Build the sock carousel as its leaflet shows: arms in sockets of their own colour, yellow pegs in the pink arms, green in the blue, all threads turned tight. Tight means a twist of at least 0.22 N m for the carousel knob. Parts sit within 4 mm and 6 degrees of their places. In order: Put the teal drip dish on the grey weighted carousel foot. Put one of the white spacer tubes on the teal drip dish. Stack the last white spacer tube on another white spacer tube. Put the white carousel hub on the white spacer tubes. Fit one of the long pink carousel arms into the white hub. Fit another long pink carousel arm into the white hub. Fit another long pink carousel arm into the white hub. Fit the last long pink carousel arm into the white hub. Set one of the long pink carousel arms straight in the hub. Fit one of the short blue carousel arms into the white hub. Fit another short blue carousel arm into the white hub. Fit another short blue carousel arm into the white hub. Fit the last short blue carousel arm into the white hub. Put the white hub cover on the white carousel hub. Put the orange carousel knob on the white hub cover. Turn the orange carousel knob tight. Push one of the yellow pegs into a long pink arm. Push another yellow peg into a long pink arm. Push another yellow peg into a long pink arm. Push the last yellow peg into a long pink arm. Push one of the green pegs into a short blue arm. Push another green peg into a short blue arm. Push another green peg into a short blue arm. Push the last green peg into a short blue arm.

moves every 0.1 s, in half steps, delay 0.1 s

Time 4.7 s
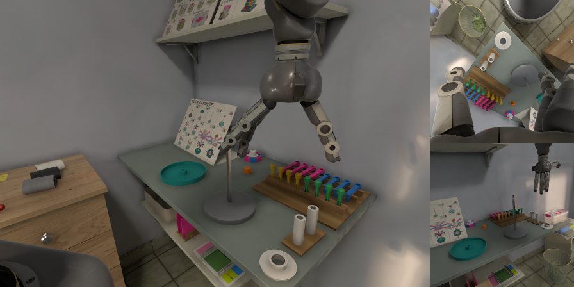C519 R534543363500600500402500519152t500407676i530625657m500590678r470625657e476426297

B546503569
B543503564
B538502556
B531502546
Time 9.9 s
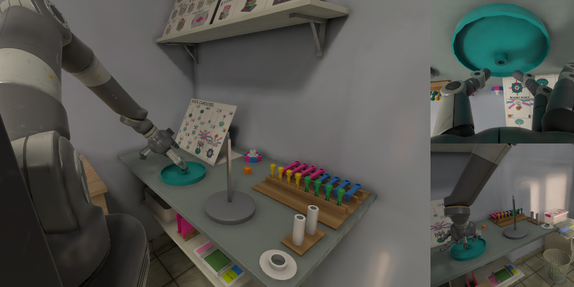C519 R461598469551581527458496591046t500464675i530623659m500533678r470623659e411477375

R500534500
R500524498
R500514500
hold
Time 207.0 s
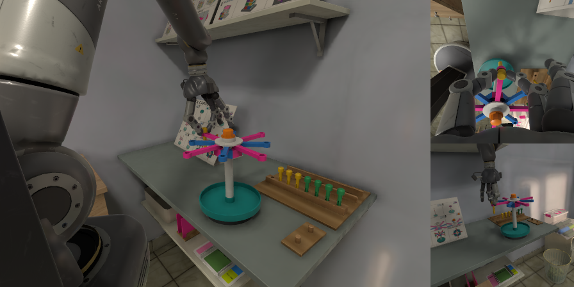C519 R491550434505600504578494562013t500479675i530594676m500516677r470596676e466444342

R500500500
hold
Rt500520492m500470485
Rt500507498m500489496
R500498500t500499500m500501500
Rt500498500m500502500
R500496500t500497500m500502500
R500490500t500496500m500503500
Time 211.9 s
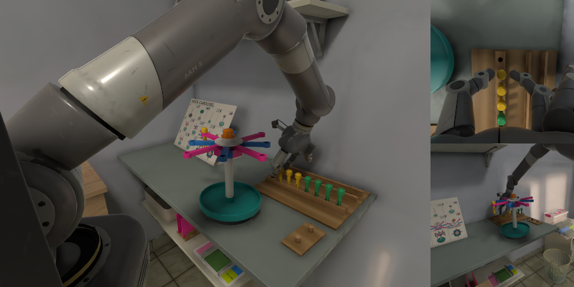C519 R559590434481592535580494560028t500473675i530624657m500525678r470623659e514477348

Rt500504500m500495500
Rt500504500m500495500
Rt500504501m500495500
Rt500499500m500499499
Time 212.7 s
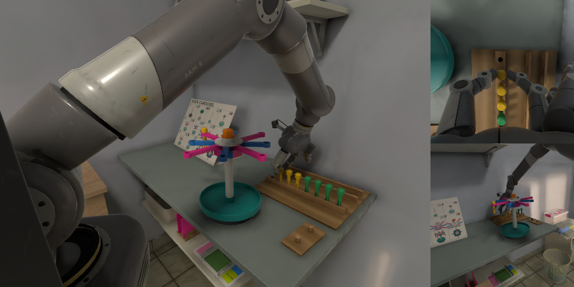C519 R559590434481592535580494560014t500478675i530620661m500516677r470619662e514477348

R500490500t500526488i500492506m500462479r500492506
R500480500i500492505r500492505
R498468498i500492505r500493505
R498454494i500492505r500494504
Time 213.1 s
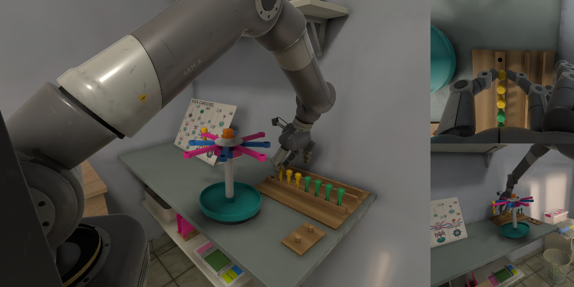C519 R559587434481592535580494560014t500479675i530610668m500516677r470609669e513476347

R498442486502502502500i500492505r500494504
R495426474504506506500i500492505r500498501e487458460
R491416462506508506500i500492504r500499500e481448446
R489406450508508506500
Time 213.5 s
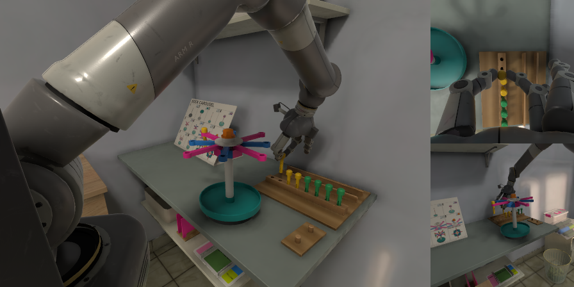C519 R558573430480591538582494557014t500479675i530600674m500516677r470604673e510469342

R483400444510506508500r500497501
R479398442510504510500i500498501r500496502
R475400441508500508500r500495503
R469402441504494506500r500495502
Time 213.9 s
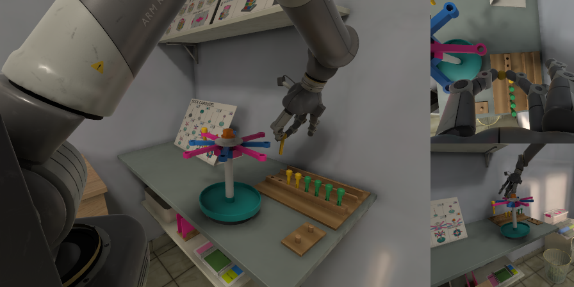C519 R554551417478586545585493553014t500479675i530596676m500516677r470601674e501455328

R461404443502486506500
R451410445502474504500
R441420445500464502500r500498501
R427432448496452500500
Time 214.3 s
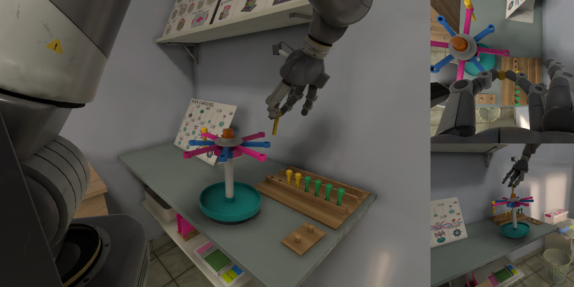C519 R544530405471585544577493564014t500479675i530595676m500516677r470596675e489445318

R415446452494440498500
R409466458494430494500
R403482462494424494500
R397498466494422494500
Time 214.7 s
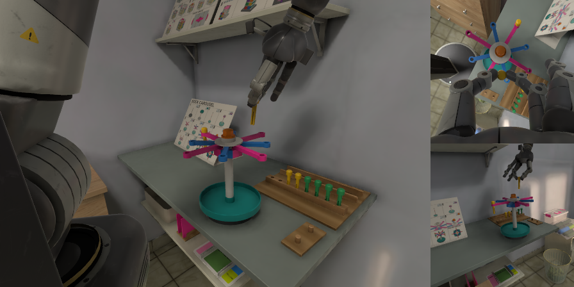C519 R525520394459588525540492592014t500479675i530595676m500516677r470595676e480440315

R395510470496422494500
R393522476498422494500
R392532482500422494500
R398538488500428494500
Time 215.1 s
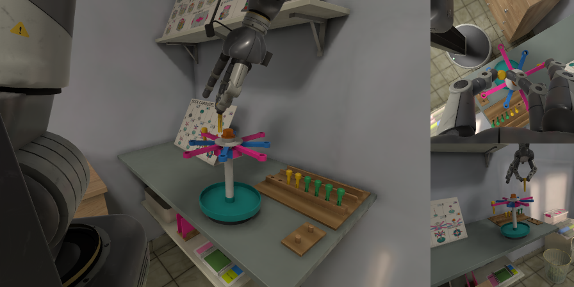C519 R502523387457590499482493598014t500479675i530595676m500516677r470595676e470438315

R408540494500440496500
R430532500500454496500
R454522503500470498500
R476512503502486500500
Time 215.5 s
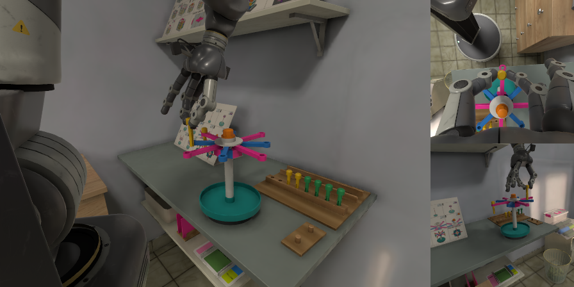C519 R484531386465592483443494582014t500479675i530595676m500516677r470595676e463436316

R492506500
R498500500500500500500
hold
hold
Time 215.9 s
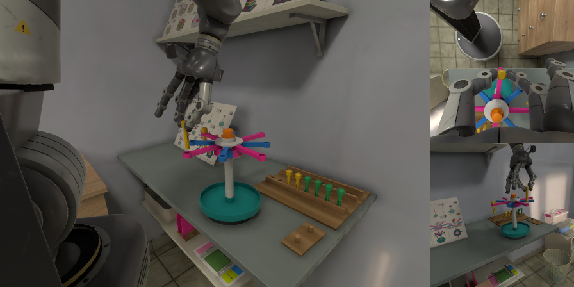C519 R482532386466592482440494580014t500479675i530595676m500516677r470595676e462436316

R500504500
R500506500500500502500
R498512500498500502500
R498516502e518504502
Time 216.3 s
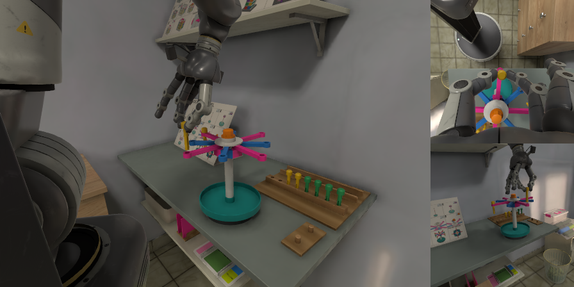C519 R482533386465592482440493580014t500479675i530595676m500516677r470595676e463436316

R500520502
R502526500
R498538500
R498548498
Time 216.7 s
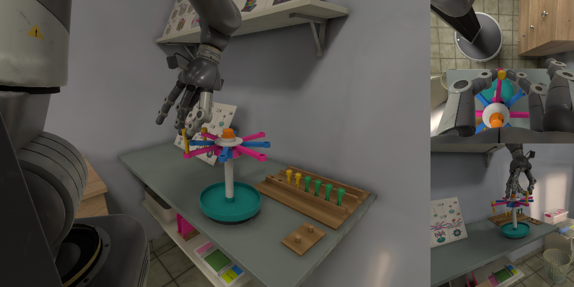C519 R482538387465592481440494580014t500479675i530595676m500516677r470595676e466437317

R500548498t500526488m500463480
R500544500
R500530500
R500516500
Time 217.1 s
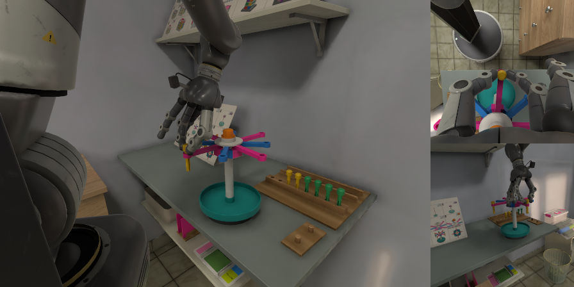C519 R481549387465592480440494580014t500479675i530595676m500517677r470595676e471439320

hold
hold
Rt500520491m500471486
R500498500t500507498m500489497
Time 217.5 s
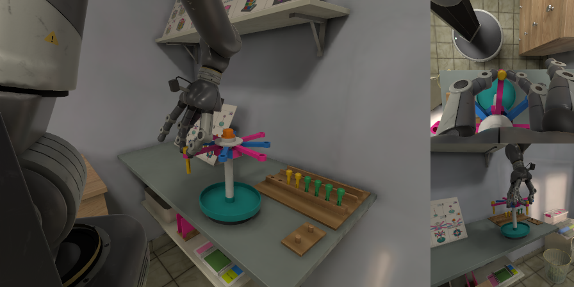C519 R481550386465592481440494580014t500479675i530595676m500517677r470595676e472439320

Rt500499500m500501500
R500496500t500498500m500502500
R500490500t500497499m500502499
R502484500t500496499m500503499
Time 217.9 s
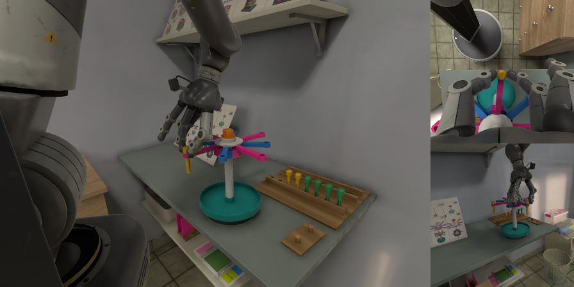C519 R482549386465592481440494580019t500477675i530595676m500520678r470595676e471439320

R506472502500504500500t500493500i500514492m500507500r500515492
R516460506500512500500t500495501i500517491r500517491
R532452509500528500500i500519488r500516490
R546450515500542500500t500499501i500516489r500515489
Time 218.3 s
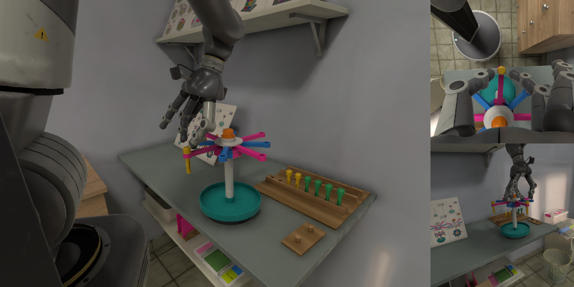C519 R484542387464592484446494584031t500472675i530609669m500526678r470609669e469438318

R560452521500556498500i500512490r500513490
R567456523500568498500i500508493r500510492
R567462523500572500500
R564470521500574500500i500503497
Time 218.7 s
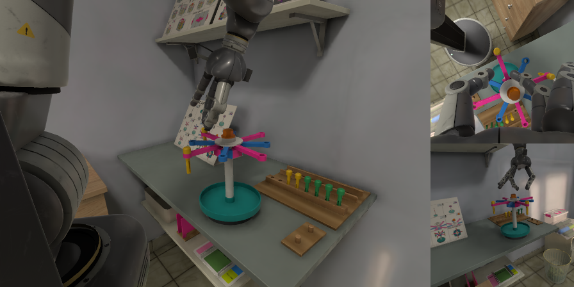C519 R498531392462592501490494599032t500471676i530620661m500527678r470623658e468437316

R567480523500574498500i500503497r500501499
R569488524500572498500i500503497
R573498528500572498500i500506495
R579512532500572496500i500507494
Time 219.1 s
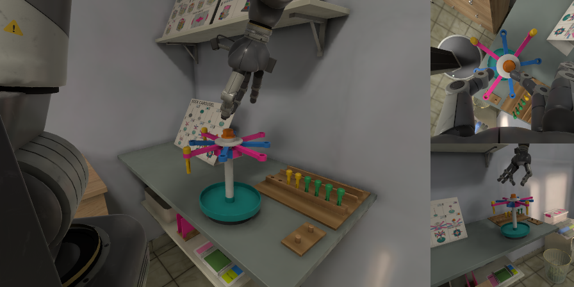C519 R513527398469593521545495589032t500471676i530618663m500527678r470624657e468437315

R583526536500566496500i500507493e530508507
R587538538500560496500i500503497e542514513
R587552540498550496500i500502498
R583562542498540494500
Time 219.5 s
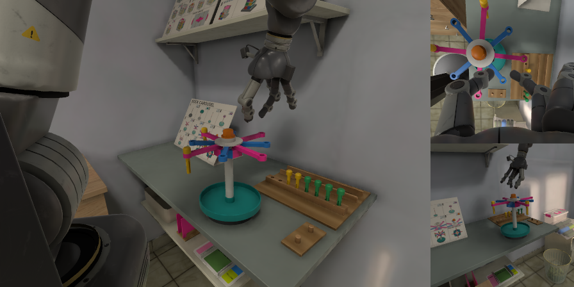C519 R533534406483594531582496557032t500471676i530622660m500527678r470624657e476439317

R577570544498530494500i500504496
R573578542496520494500
R567586541494508494500
R559590541494498494500i500504496
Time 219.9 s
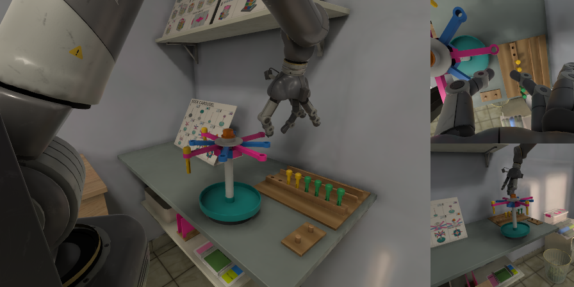C519 R550550415491595530592496540032t500471676i530622659m500527678r470624657e490447327

R551594541494486492500
R543598539494478492500
R533592537494476492500e553568545
R525580531494476492500
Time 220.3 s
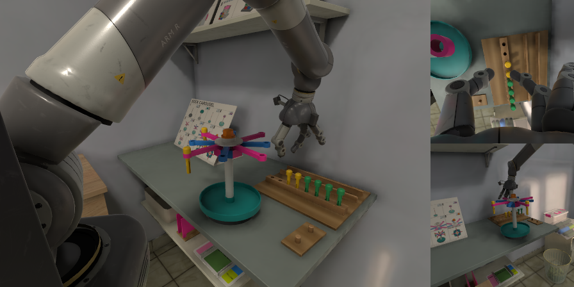C519 R561570423492597523587495549032t500471676i530622660m500527678r470624657e504462339

R514556520496480494500
R506536512498484496500
R500518506
hold
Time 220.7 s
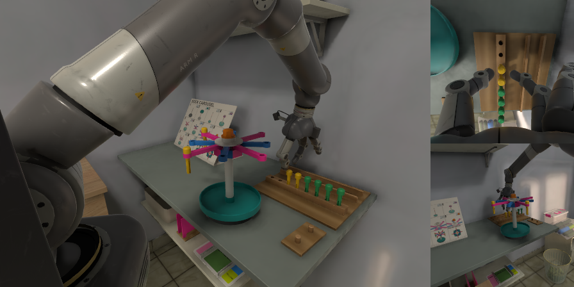C519 R564581427492598519579495561032t500471676i530622660m500527678r470624657e511473346

hold
R500500500
hold
R502510500
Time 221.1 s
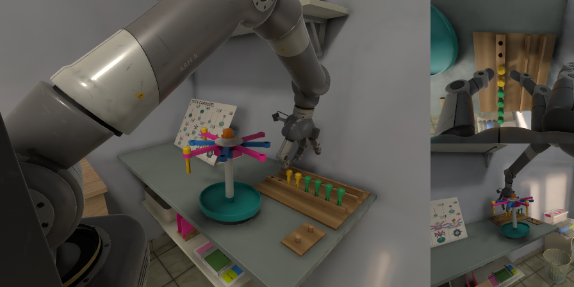C519 R564582427492598520579494561032t500471676i530622660m500527678r470624657e511473346

R502520500500500498500
R502530500
R500534500
R500528500
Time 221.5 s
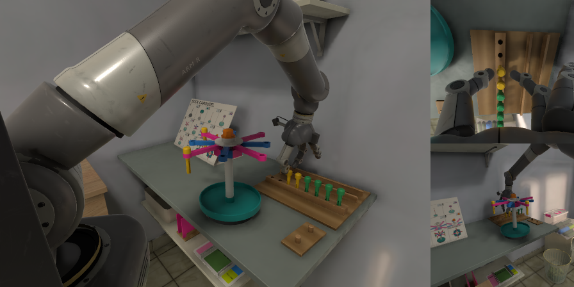C519 R565587427493598519579494561032t500471676i530622660m500527678r470624657e512474347

R500518500
hold
hold
hold
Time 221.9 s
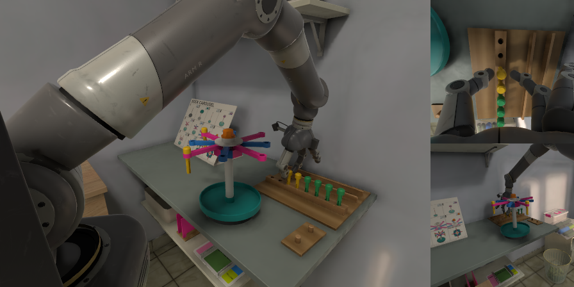C519 R565590427493598519579494561032t500471676i530622660m500527678r470624657e513476347

hold
Rt500504500i500503497m500496500
R498500500t500505500
Rt500505500m500496500
Rt500505500m500496500
R500500500t500505500m500496500
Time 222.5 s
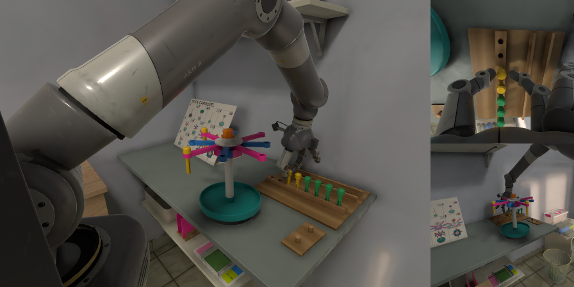C519 R565590427493598519579494561025t500475676i530621660m500523678r470624657e513476347

Rt500505500m500496500
Rt500505500m500495500
Rt500509497i500502498m500486495r500497502
Rt500518492i500499501m500471486r500493506
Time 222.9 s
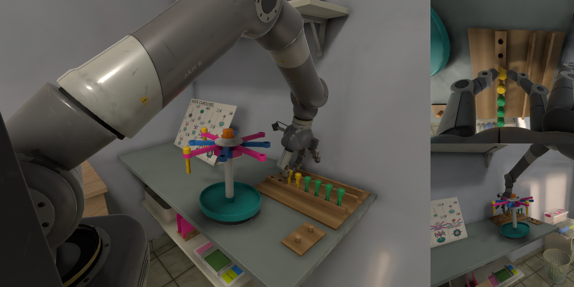C519 R565590427493598519579494561018t500479676i530621660m500520678r470624657e513476347

Rt500526487i500495504m500460478r500492506
Ri500493505m500462479r500492506
R500494500t500526487i500492506m500460478r500492506
R500486500t500525488i500492505r500492505
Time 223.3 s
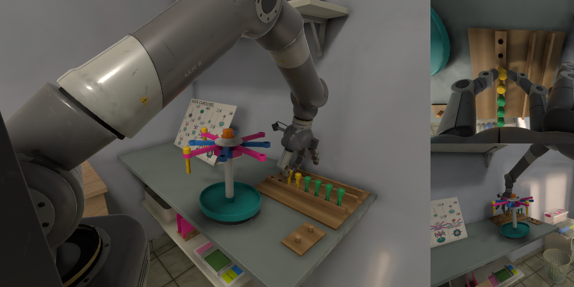C519 R565590427493598519579494561014t500481675i530615665m500519677r470616663e513476347

R500474500i500492505r500492505
R500462500i500493504r500492505
R496448496502504502500i500492504r500492504
R492434488504512502500i500493504r500492504
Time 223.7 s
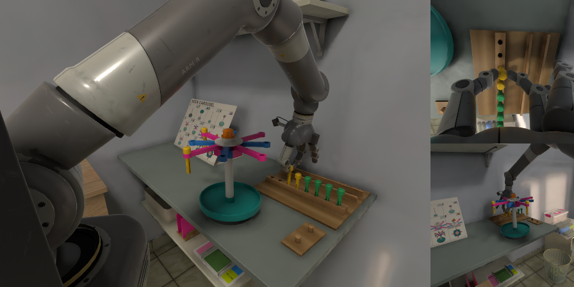C519 R565585427493598520579494561014t500481675i530606671m500519677r470606670e512474347

R485422476506524504500i500493503r500493504
R477412466508536506500i500494503
R469406457508548506500r500495503
R463404449508556504500
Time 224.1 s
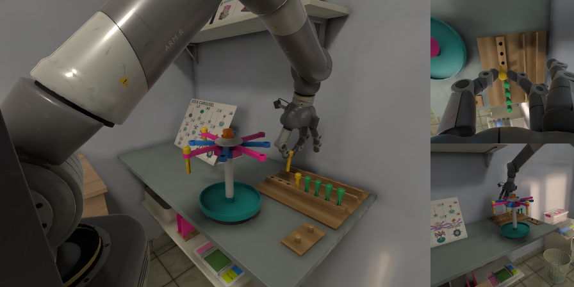C519 R562568423495597526589493545014t500481675i530597675m500519677r470598675e504461339

R455404455504562502500
R447406467500564502500
R442414493494560502500
R440424517490554502500e440476497
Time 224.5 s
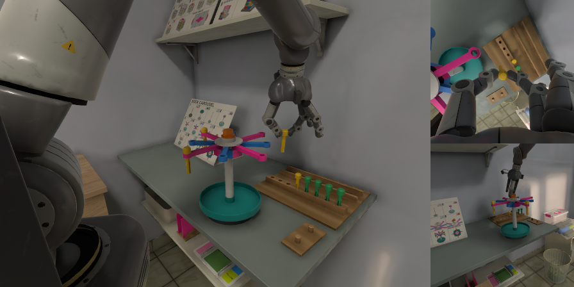C519 R552546413507595530600493499014t500481675i530595676m500519677r470595676e482444328

R445442539488542502500
R455460549488530502500
R469480545490518504500
R481494532492510502500
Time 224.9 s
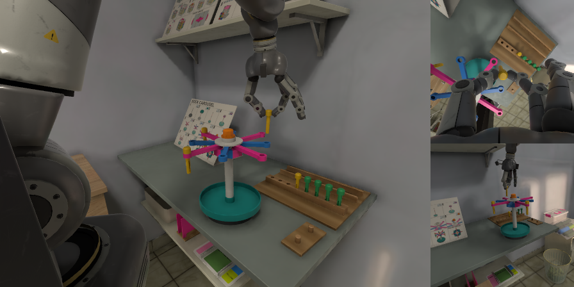C519 R540533420514597520594493466014t500481675i530595676m500519677r470595676e472441330

R490498516
R494500506
hold
hold
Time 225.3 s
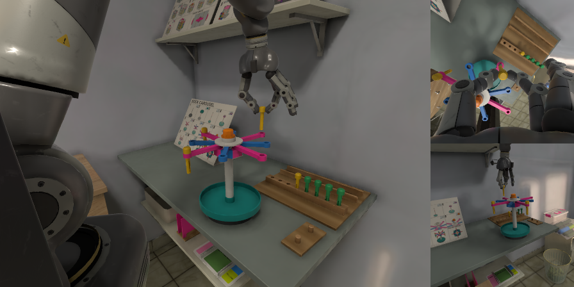C519 R537532424514598516592493462014t500481675i530595676m500519677r470595676e473443334

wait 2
R502502500
R502506500500502498500
R500510500500502496500
R498514502
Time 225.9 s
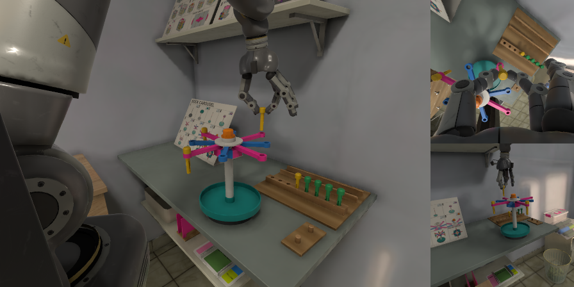C519 R538533424514598516592493462014t500481675i530595676m500519677r470595676e473443334

R498520500500500498500
R500528500
R500538500
R498548500
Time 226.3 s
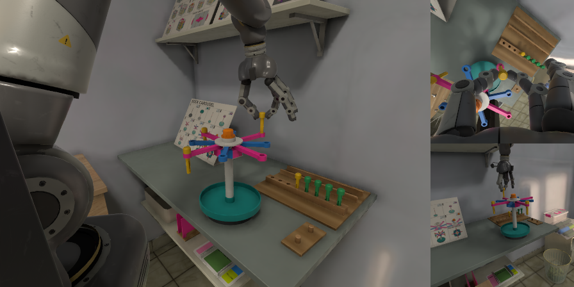C519 R538537424516598515592491462014t500481675i530595676m500519677r470595676e473443335

R498550500
R500544500
R500530500
R500514500
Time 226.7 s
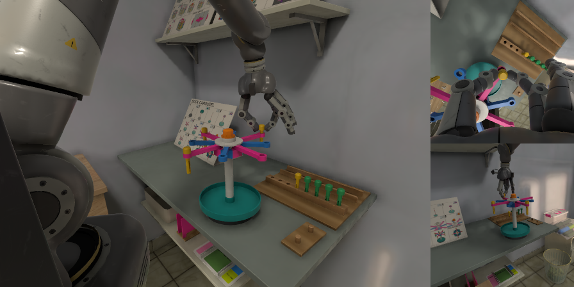C519 R537548424516598515592491462014t500481675i530595676m500519677r470595676e475445337

R500506500
R500502500
hold
hold
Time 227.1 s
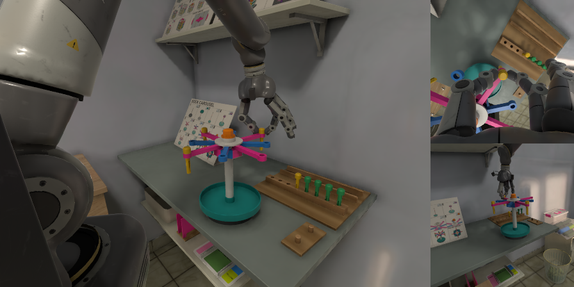C519 R537550424516597516592491462014t500481675i530595676m500519677r470595676e475445338

Rt500513495m500478491
R500498500t500499500m500499500
R500496500t500498500m500501500
R500496500t500498500m500502500
R500490500t500497500m500503500
R500484498t500493500i500508496m500506500r500509496
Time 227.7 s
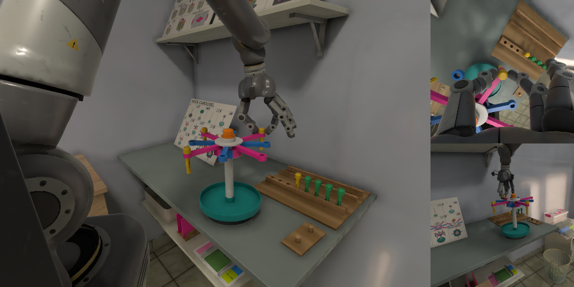C519 R537549424516598515592491462019t500479676i530595676m500521678r470595676e475445338

R502474490500498500500i500517491r500517491
R506470480500494500500i500522486m500503500r500520488
R519478466500486500500i500518487r500518487
R533496455500478502500i500512491r500513490
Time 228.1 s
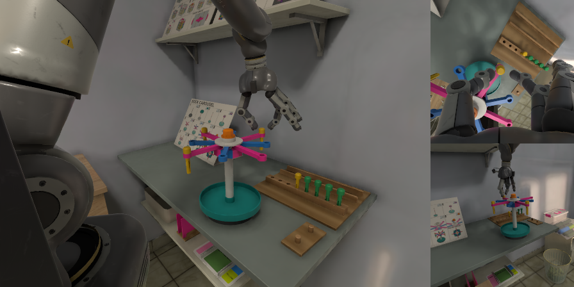C519 R538544422516597516593491464030t500472676i530611668m500526678r470610669e474443335

R553524455498472504500i500508494r500509493
R569550464496466504500r500505496e558524501
R578570486492462502500e579542522
R578582504488462502500i500501499e587558542
